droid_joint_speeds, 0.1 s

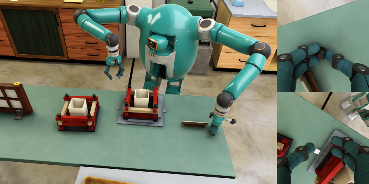R joints 84 68 -73 123 91 -84 -70, 371 -189 157, 1 0 -100, -80 59 -1, 30, tips 0 -24 146, 12 23 147, -12 23 146. L joints 72 82 -91 95 -86 59 27, 422 430 21, -1 0 -100, 100 0 -1, 9, tips 0 12 144, 12 -14 146, -12 -13 146. Torso joints 486. Base. Camera 1280 377 945, -69 -31 -65, -42 91 1

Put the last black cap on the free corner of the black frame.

[0.00, 0.00, 0.00, 0.00, 0.00, 0.00, 0.00, 0.76, 0.000, 0.000, 0.000, 0.000, 0.000, 0.000, 0.000, 0.000, 0.000, 0.12, 0.12, 0.07, 0.11, 0.07, 0.18, 0.00, 1.00, 0.000, 0.000, 0.000, 0.000, 0.000, 0.000, 0.000, 0.000, 0.000, 0.000, 0.000, 0.000, 0.00]
